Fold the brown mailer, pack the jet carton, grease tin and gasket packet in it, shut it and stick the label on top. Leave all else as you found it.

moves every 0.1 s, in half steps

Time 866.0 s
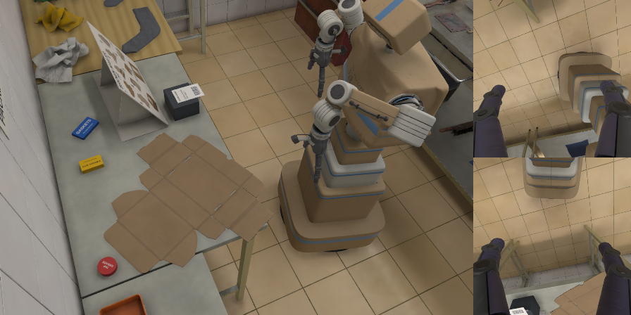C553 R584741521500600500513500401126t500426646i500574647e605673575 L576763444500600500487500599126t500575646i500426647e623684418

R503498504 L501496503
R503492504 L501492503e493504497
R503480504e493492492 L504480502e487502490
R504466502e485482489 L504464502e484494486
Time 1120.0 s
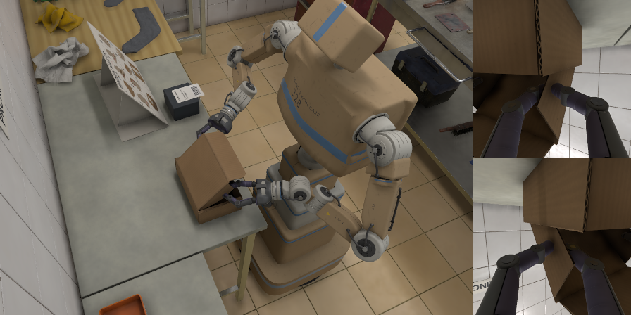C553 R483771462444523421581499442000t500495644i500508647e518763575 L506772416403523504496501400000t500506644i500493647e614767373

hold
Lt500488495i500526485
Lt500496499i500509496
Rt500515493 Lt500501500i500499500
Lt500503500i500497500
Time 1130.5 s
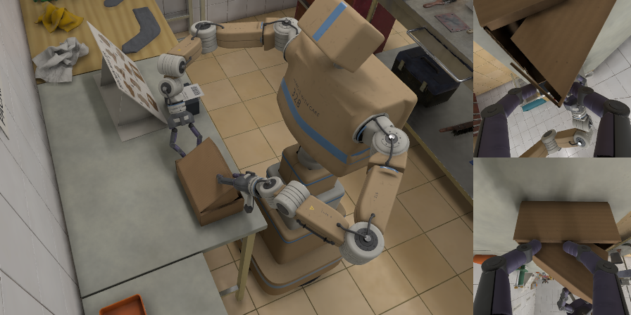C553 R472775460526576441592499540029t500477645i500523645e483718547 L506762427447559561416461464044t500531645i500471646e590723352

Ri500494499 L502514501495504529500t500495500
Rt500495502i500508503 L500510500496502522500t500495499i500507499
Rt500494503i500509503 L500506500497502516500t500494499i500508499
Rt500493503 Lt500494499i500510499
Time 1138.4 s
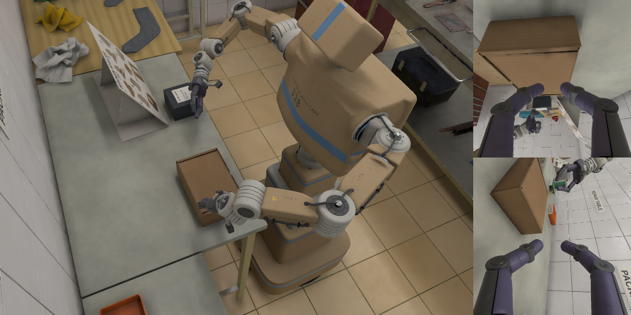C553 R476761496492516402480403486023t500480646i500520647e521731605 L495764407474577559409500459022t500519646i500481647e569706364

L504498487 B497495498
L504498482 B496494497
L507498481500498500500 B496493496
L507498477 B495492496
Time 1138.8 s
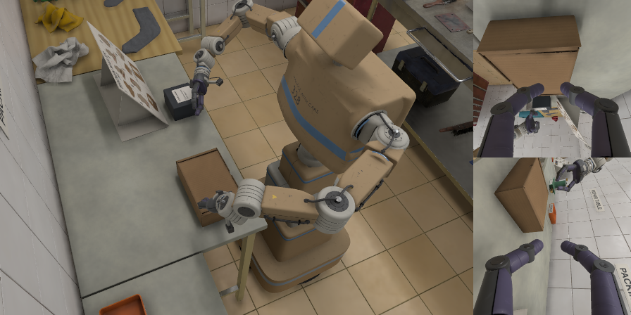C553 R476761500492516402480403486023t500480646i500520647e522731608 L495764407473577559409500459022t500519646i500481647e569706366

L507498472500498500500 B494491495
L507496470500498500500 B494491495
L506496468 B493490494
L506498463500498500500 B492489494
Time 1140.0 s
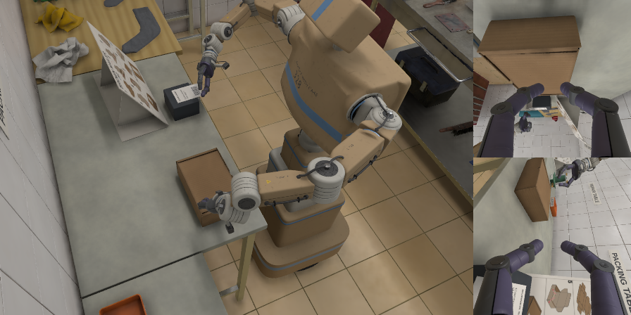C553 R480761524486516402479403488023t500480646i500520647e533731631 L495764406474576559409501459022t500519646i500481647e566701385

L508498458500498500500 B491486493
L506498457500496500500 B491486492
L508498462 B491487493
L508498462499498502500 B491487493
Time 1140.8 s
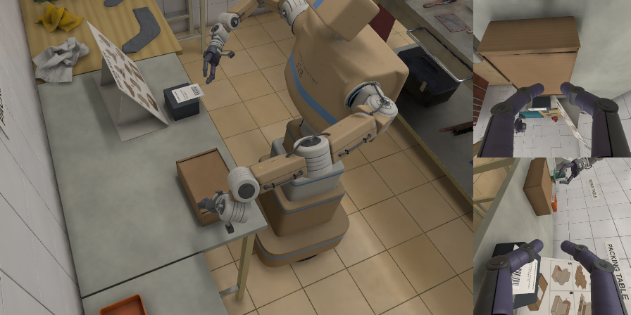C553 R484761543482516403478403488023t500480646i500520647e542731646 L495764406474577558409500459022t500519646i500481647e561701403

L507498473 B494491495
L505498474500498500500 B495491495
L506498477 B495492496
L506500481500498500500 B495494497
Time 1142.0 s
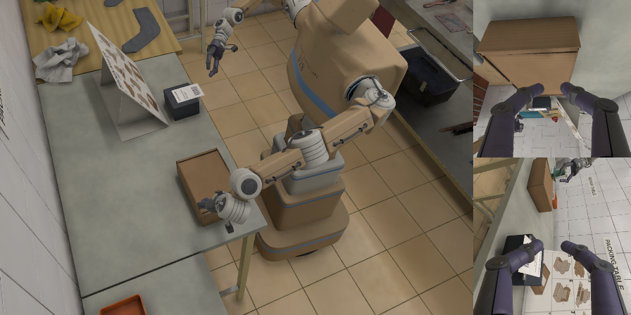C553 R487761553479516403478403489023t500480646i500520647e546731655 L494764406474577558409500459022t500519646i500481647e560704411

hold
R500514500499500504500
R496534499496500507500
R491558497494502513500
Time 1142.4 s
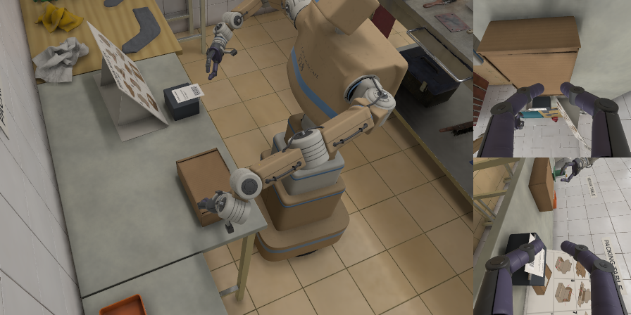C553 R486767553479513403482402491023t500480646i500520647e546735653 L494764406474577558409500459022t500519646i500481647e560704411

R487572494492504516500
R478560489494502513500
R468538483497502508500
R464516482
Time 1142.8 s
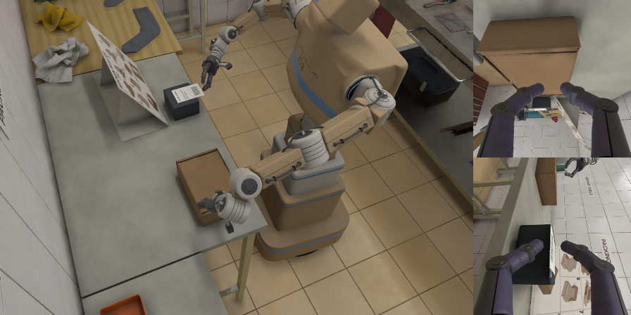C553 R481778551477507403490401495023t500480646i500520647e545748645 L494764406474577558409500459022t500519646i500481647e560704411

R470502484499500502500t500506500i500495500
R478498489
R487496494t500506500i500495500
R494496498t500506500i500495500
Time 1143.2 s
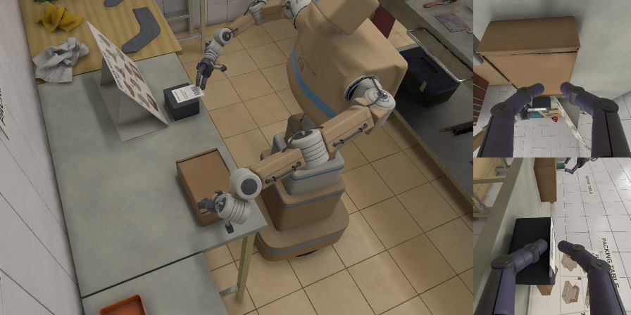C553 R475779548477506403491401496012t500486646i500515647e541750641 L494764406474577558409500459022t500519646i500481647e560704411

Rt500505500i500495500
Rt500506500i500495500
Rt500506500i500495500
Ri500495500
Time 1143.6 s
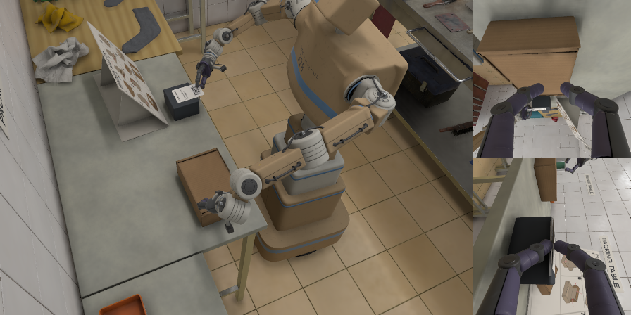C553 R475779548477506403491401496000t500493646i500509647e541750641 L494764406474577558409500459022t500519646i500481647e560704411

Ri500495500
Rt500502499i500497499
R504494499t500506497i500492496
R506484500t500509495i500488493
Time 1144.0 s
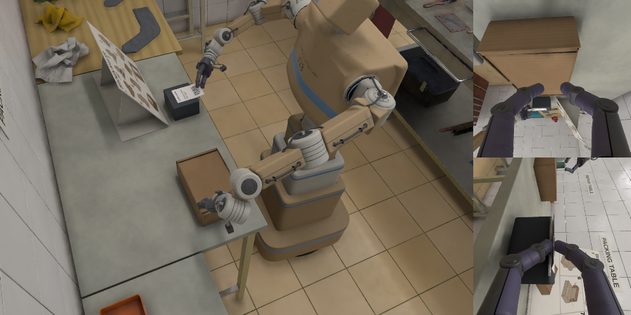C553 R475778548476506403491401496000t500494646i500508647e541750641 L494764406474577558409500459022t500519646i500481647e560704411

R509472503t500509495i500487493
R515462505503500499500t500510495
R515454507t500509496
R516450508501500498500
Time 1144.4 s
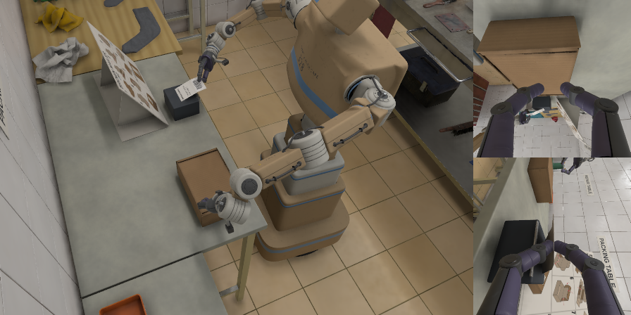C553 R477770549476508403490401494000t500495645i500508646e542746645 L495764406474577558409500459022t500519646i500481647e560704411

R518450508501500498500
R519456506501500498500
R517460506501498498500
R509476503
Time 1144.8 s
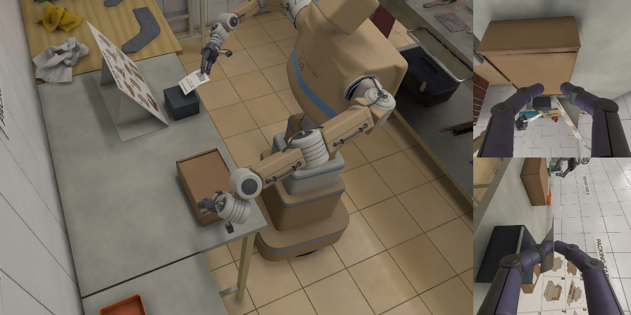C553 R480762550477509403488401493000t500496645i500508646e544739650 L494764406474577558409500459022t500519646i500481647e560704411

R504490501498500499500
hold
R503498499500500500500
hold
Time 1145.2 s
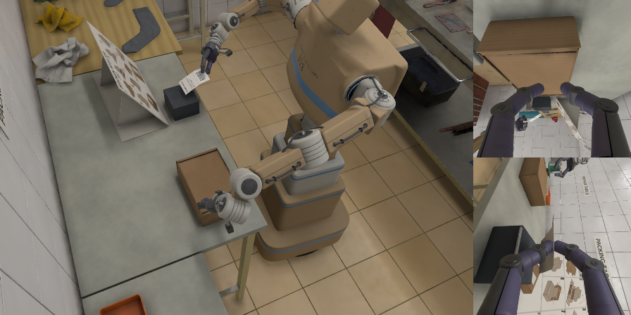C553 R480761550477509403487401494000t500496645i500508646e544739650 L494764406474577558409500459022t500519646i500481647e560704411

L503498503t500495500i500505500
R506496487 L498496514
R511494468 L492496525500498500500t500495500i500505500
R514490444501500498500 L489496528t500495500i500505500
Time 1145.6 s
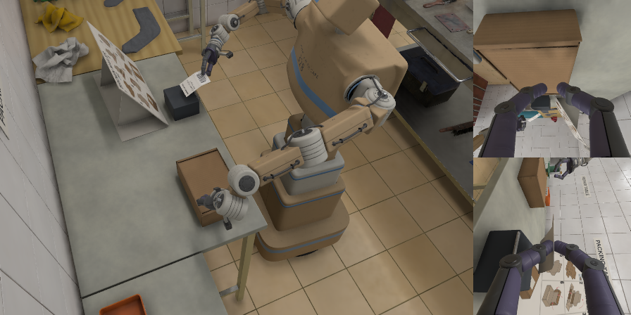C553 R481761545477509403487401494000t500496645i500508646e544741649 L492764410474577558409500458012t500514646i500486647e559704412

R519490422501500496500 L487496527499498502500t500495500i500505500
R521488410503500497500 L494496517t500495500i500505500
R524488403503502497500 Lt500495500i500505500
R524488403501502496500 Lt500495500i500505500
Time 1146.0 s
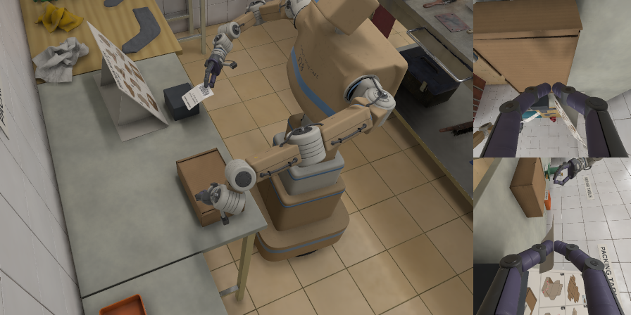C553 R485759528476511403485401493000t500496645i500508646e538751639 L491764413473577558409500458001t500508646i500491647e558703413

R522488402501500496500 Lt500499500i500503499
R521490404503500497500 L506498502t500492496i500514494
R522492402503500497500 Lt500484492i500524487
R521492399501500496500 Lt500483491i500525486
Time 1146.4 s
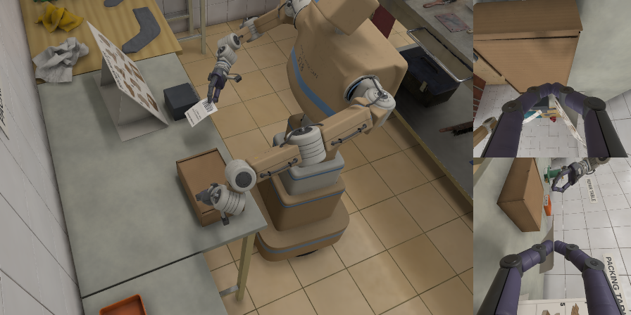C553 R490757503477513404482402491000t500496645i500508646e531760622 L491764412473577558409500458000t500505645i500495646e558703413

R517494403501502496500e471522410 Lt500490495i500515492
R515496402503502497500 Lt500498499i500505498
R516498400503500497500 Lt500499499i500503498
R515502402501500496500 Lt500499499
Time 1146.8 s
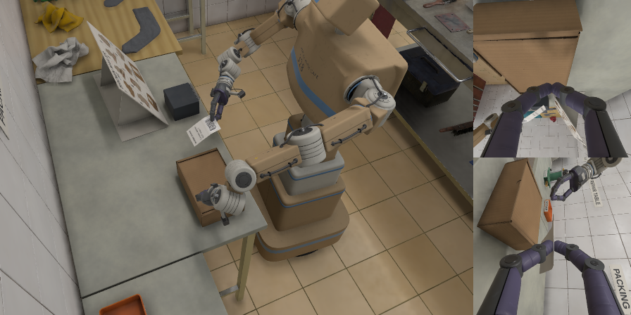C553 R493757481477515404480403490000t500496645i500508646e526764602 L491764412473577558409500458000t500507646i500494646e559703413

R515502402501502496500 Li500503498
R513502403501502496500
R513502403501502496500
R510504411503502497500
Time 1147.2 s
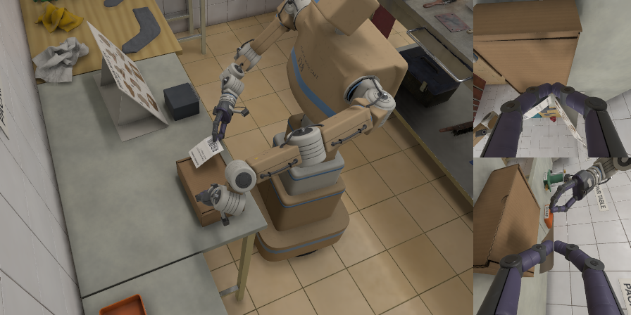C553 R496758458477516404477403489000t500496645i500508646e526765581 L491764412473577558409500458000t500507645i500493646e559703413

R510504419503502497500
R507502441
R504500461
R501500484499500497500
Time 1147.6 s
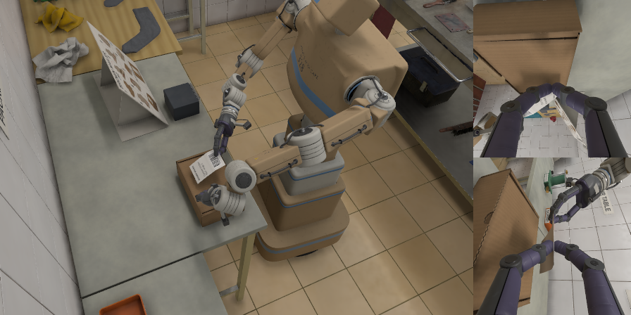C553 R497759446477518404476404488000t500496645i500508646e528762567 L491764412473577558409500458000t500507645i500493646e559703413

hold
R501498504500500500500
hold
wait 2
R499496504 L504496506
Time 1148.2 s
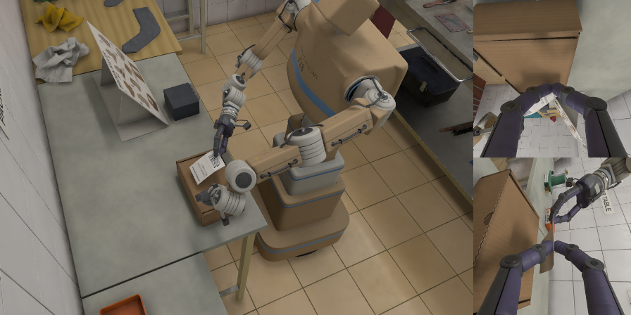C553 R497759446477518404475404488000t500496645i500508646e528762567 L491764412473577558409500458000t500507645i500493646e559703413

L505496510
hold
R501496504
hold
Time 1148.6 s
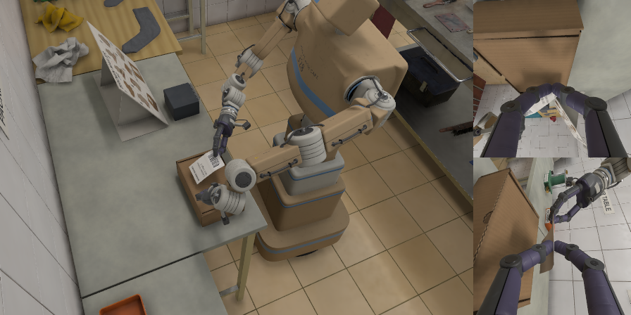C553 R497759446477518404475404488000t500496645i500508646e527762567 L491764413473577558409500458000t500507645i500493646e559702413

hold
R498504499501502498500 L502498513
R494510494501504498500 L497500522
R496516494501504498500 L489504534t500499499
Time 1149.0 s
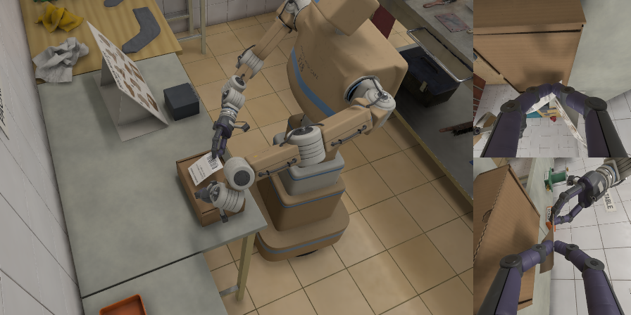C553 R496760445476518405474404488000t500496645i500508646e528762566 L490764415473577558409500458000t500507645i500493646e558702413

R498520499501502496500 L484508543
R501522504502500494500 L480508554i500503499e478514529
R503522505503500492500 L476510561t500498499
R506518506504500493500 L479510558
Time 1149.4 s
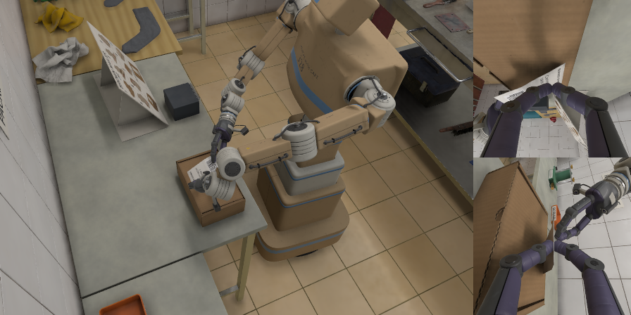C553 R496766445476521405469406486000t500496645i500508646e529762565 L484767426473577558409500458000t500507645i500493646e554704419

R509516505505500491500 L482506547
R509512505506500489500 L489504534
R507506504503500491500t500506498i500490496 L494502525
R503498503t500502499i500497499 L499504515
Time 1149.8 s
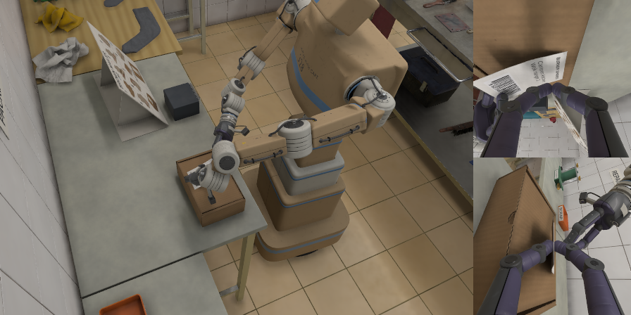C553 R497769446478526406464408484000t500495646i500508646e530763565 L481769432473577558409500458000t500507645i500493646e552706422

R501492503501500498500t500499500i500501500 L504506508
Rt500497500i500503500 L505508504i500504499
Rt500495500i500505500 L507510504
Rt500485500i500511500 L507510504
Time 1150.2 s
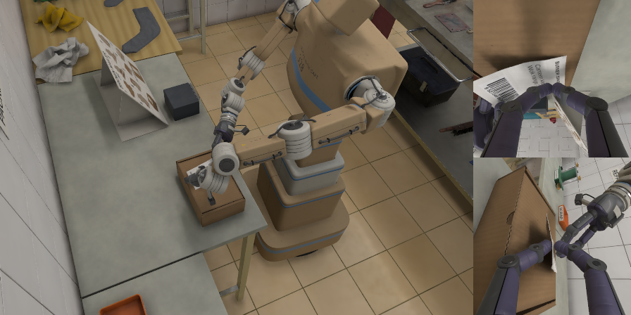C553 R497768446478526406463409483004t500491646i500511646e529762565 L480771433473577558409500458000t500507645i500494646e552707422

Rt500484499i500508500 L505510504
Rt500486499i500506500 L505508504
Rt500492499 L505508504
Rt500495500 L505508504
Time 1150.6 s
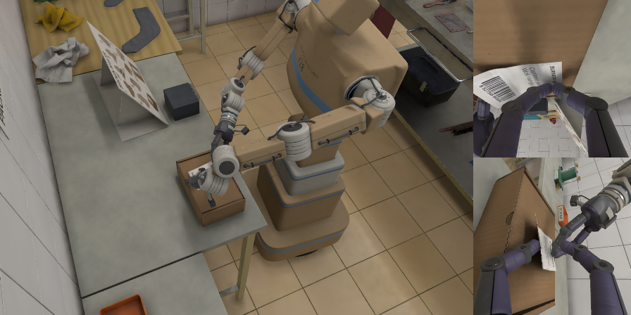C553 R497768445478526406463409483026t500476645i500519646e529762565 L480774433473577558409500458000t500507645i500494646e552709423

Rt500498501 L504510506
Rt500499501 L504508506
Rt500501501 L505506504
Rt500502501 Lt500495498i500508496
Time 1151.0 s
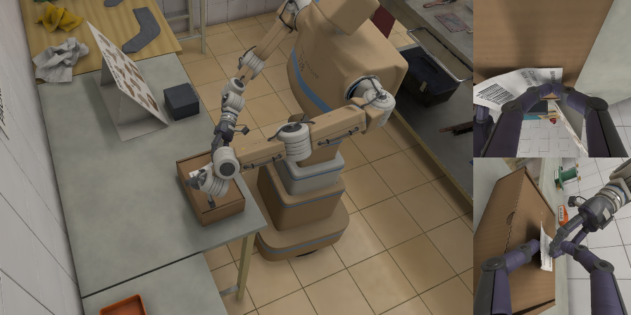C553 R497768446478526406463409483026t500476646i500519646e529762565 L480775433472576558409499458000t500507645i500494646e552710423

R501498503t500502501 Lt500492497i500512494
Rt500502501
Rt500503500
R503496505 Lt500492498
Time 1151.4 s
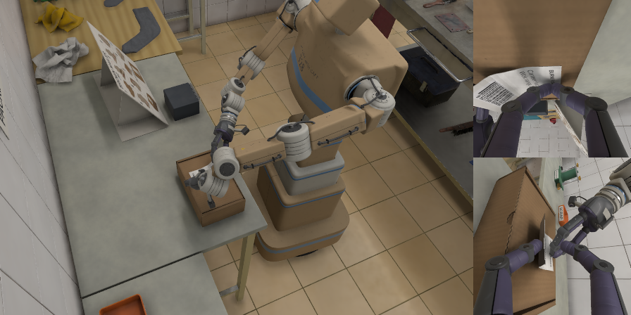C553 R497768446478526406463409483023t500479646i500519646e529762565 L480775433472576558409499458000t500506645i500494646e552710423

R503496509t500502500 Li500513495
R504496512e492498510 Lt500492497
R504496512t500502500 Li500513494
R504494512
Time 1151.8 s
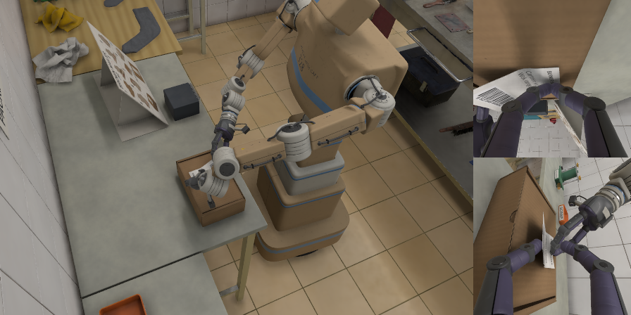C553 R497769447478526406463409483023t500479647i500519646e529763567 L480775433472576558409499458000t500505645i500494646e552710423

R506494515
R508494515t500502499 L507506504
R508494515t500502498
R506494521t500500499
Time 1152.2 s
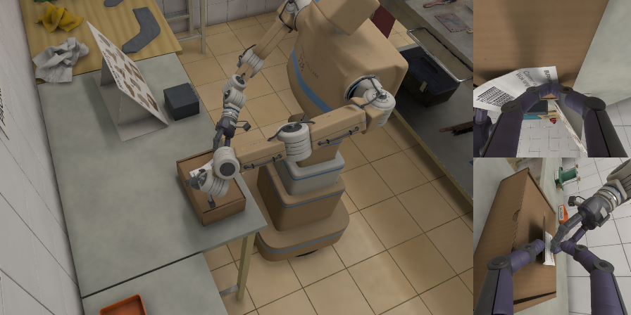C553 R499768450478526406463409483021t500482646i500519646e529764569 L480775433472576558409499458000t500505645i500493646e552710423

R508494528t500499500
R508494532
R510492528
R507494517
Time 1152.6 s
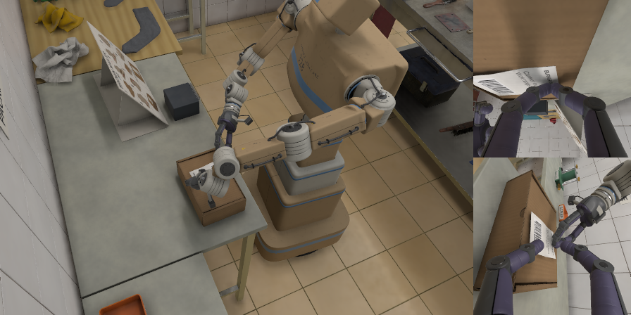C553 R500767456478526406463409483022t500481646i500519646e529766575 L480775433472576558409499458000t500505645i500493646e552710423

hold
hold
hold
hold
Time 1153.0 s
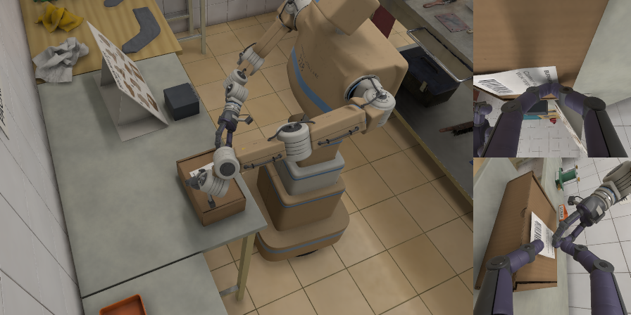C553 R500767457478526406463409483022t500481646i500519646e529766575 L480775433472576558409499458000t500505645i500493646e552710423

hold
R500498500
hold
hold
hold
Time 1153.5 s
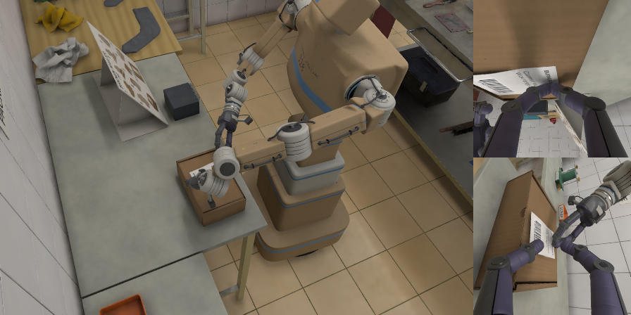C553 R500767456478526406463409483022t500481646i500519646e529766575 L480775433472576558409499458000t500505645i500493646e552710423

R502496507t500488500i500512500 L507494504501498498500
R500494513499498502500t500486500i500514500 L509482505t500493497e499492502
R499490523 L519476513500498500500t500498498i500507496
R498486533499500504500 L533480521t500507500i500496499e520488465
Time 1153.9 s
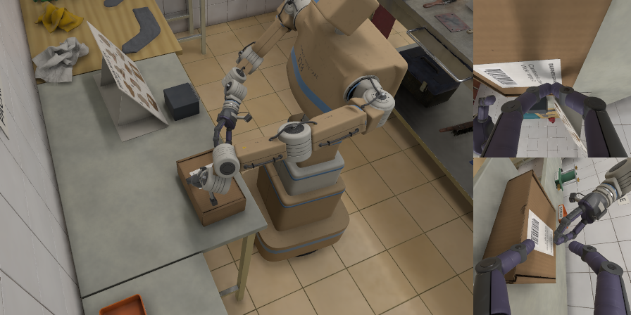C553 R499766460478526406464408483047t500467646i500532647e529766578 L482772434472576558410500456000t500506645i500494646e553708421

R497484541498498506500 L548488526501500498500t500513501i500489500e543504432
R494484544496498505500 L553492526i500488501
R490482549497498503500 L553492524499502502500
R488480555498498506500t500495500i500505500 L549498524
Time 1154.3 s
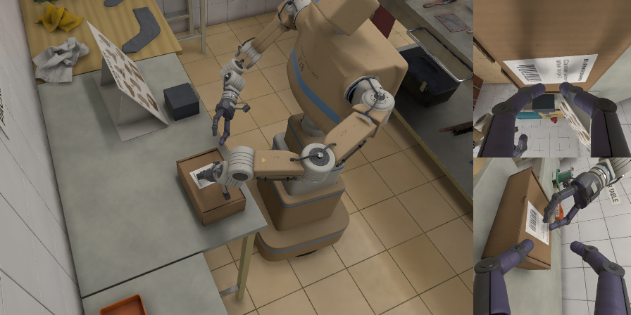C553 R497762470479523405467407484050t500467646i500533646e528766586 L493771438472577558410500456020t500518646i500482646e565712405

R486478556498498506500 L534506519499500502500t500501500
R481476553497498503500 L515514511499500504500
R477476549 L506516506499502504500
R478476548499500504500 L504514506499502504500
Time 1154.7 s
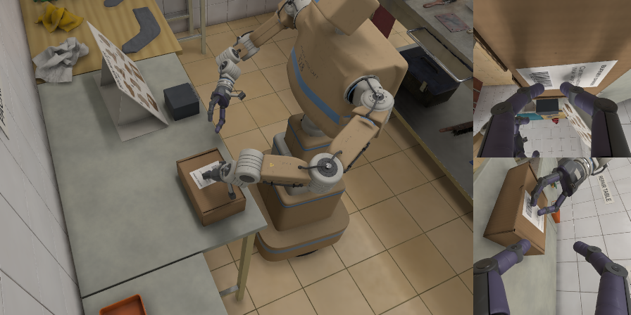C553 R493758481479521405470406485058t500462646i500537646e525764596 L495775440470577557410497457021t500519646i500482647e571717400

R479474546 L503510503
R479476544 L503508503499500502500
R482480534499498502500
R484484529
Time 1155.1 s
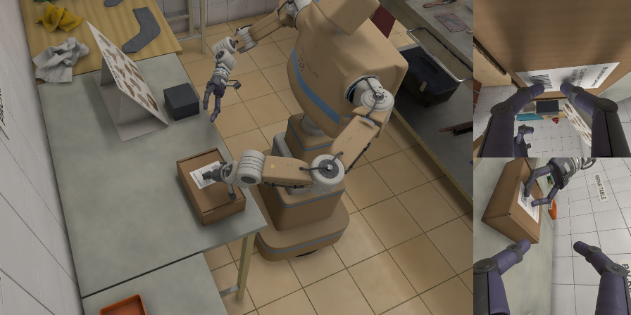C553 R489753489479521405472405486059t500462646i500537646e523761603 L495776440469576557410496457021t500519646i500482646e572718400

R489490520
R494492513497500501500
R497494508
hold
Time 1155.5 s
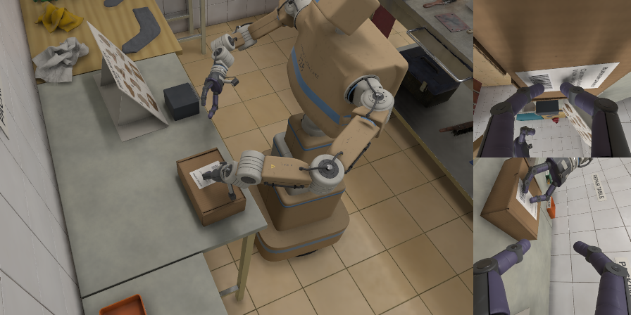C553 R487752492479520404472405487059t500462646i500537646e522760606 L495776440469576557410496457021t500519646i500482646e572718400

Li500500501
hold
L504504501
L502492501499500497500
L502480501501500496500t500507500i500493501
L508464496502500494500t500518500i500481500
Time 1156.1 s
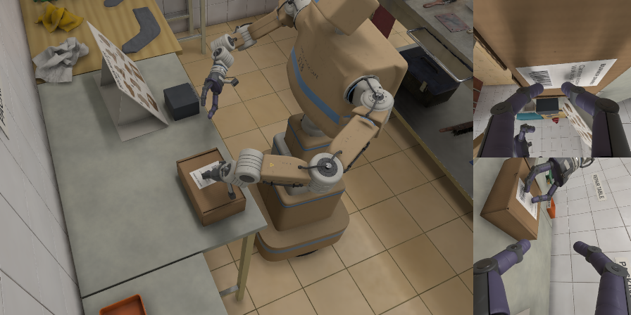C553 R487753491479520404472405487059t500462646i500537646e522760606 L495774440470576557410497457024t500521646i500481647e571716400

L518458485502500494500t500516500i500484500e501462496
L533460464i500489499e523460482
L548464444e540466473
L559464431e546466469
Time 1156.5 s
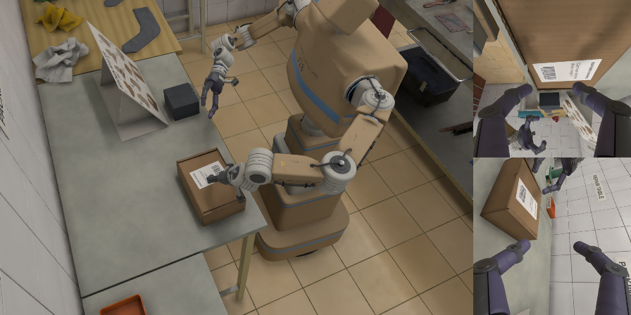C553 R487752492479520404472405487059t500462646i500537646e522760606 L502766432472577558410500456055t500536646i500465647e576709396

L562464428e547460471
L562464426e545460477
L559464429e539458483
L555466434e532456492
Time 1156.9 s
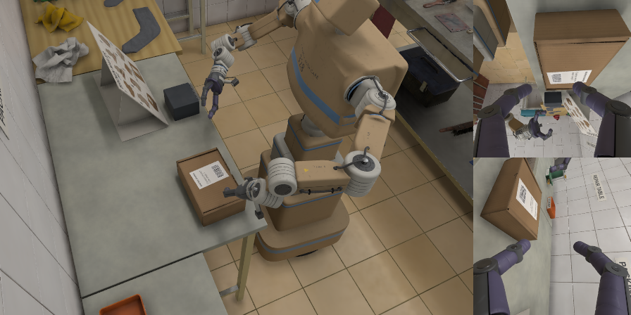C553 R487752491479520404472405487059t500462646i500537646e523760606 L516758413472576558410500456056t500537646i500464646e588701390

L552468439e526452498
L540476454e517464499
L526482471
L515490486
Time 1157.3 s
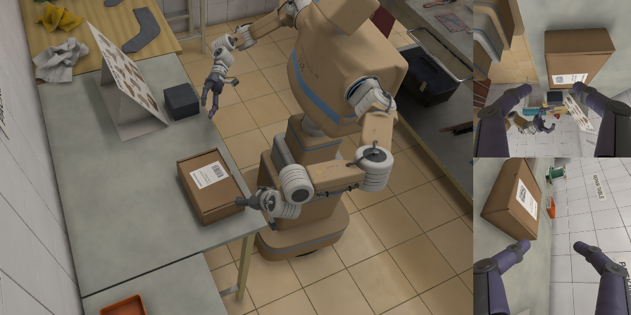C553 R487752491479520404472405487059t500462646i500537646e523760606 L523753404472576558410500457056t500537646i500464646e594693389

L504496499
hold
hold
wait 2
L501498504
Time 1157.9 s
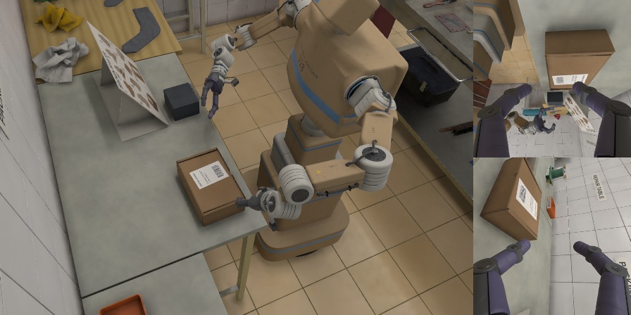C553 R487752491479520404472405486059t500462646i500537646e522760606 L524753403472577558410500457056t500537646i500464646e594693389

L499498504
hold
hold
hold
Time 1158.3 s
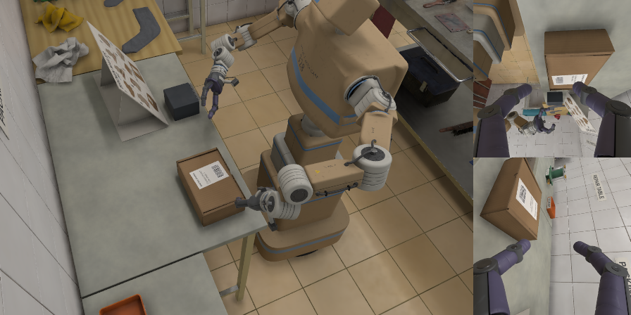C553 R487752491479520404472405487059t500462646i500537646e523760606 L523754403472577558410500457056t500537646i500464646e593693390

hold
hold
hold
hold
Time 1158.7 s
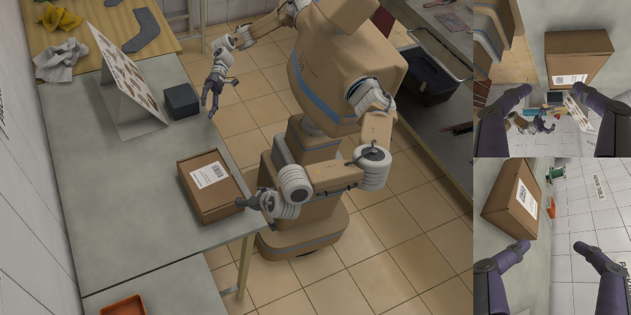C553 R487752491479520404472405487059t500462646i500537646e523760606 L523754403472577558410500457056t500537646i500464646e593693389

hold
hold
hold
hold
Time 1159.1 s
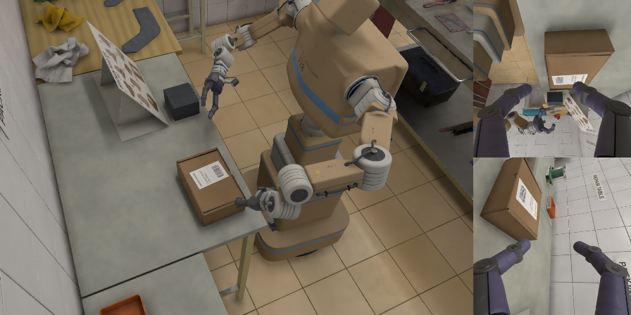C553 R487752491479520404472405487059t500462646i500537646e523760606 L523754403472577558410500457056t500537646i500464646e593693389

done
